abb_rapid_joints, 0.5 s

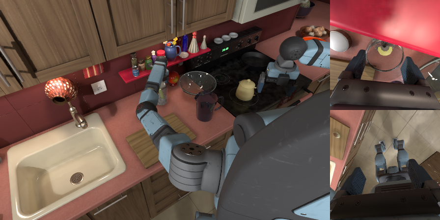R joints 107 16 -80 106 -70 99 -86, 432 16 501, 0 0 -100, 0 -100 0, 94. L joints 62 37 -44 45 49 -88 50, 775 575 171, 8 11 -99, 79 -62 0, 78. Torso joints 474. Camera -252 268 1036, 66 18 -72, 23 -97 -3
T_ROB_R: MoveAbsJ [107.3,15.6,-80.2,106.5,-69.7,98.6,-86.1], vmax, fine, tool0;
T_ROB_R: g_MoveTo 94.0;
T_ROB_L: MoveAbsJ [62.1,37.0,-43.6,45.1,48.6,-87.9,49.9], vmax, fine, tool0;
T_ROB_L: g_MoveTo 77.9;
Set_torso [474.1];

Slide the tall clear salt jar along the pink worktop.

T_ROB_R: MoveAbsJ [107.3,15.7,-80.2,106.7,-69.7,98.6,-86.0], vmax, fine, tool0;
T_ROB_L: MoveAbsJ [59.9,39.2,-42.8,52.6,49.2,-91.0,53.5], vmax, fine, tool0;
T_ROB_L: g_MoveTo 67.9;
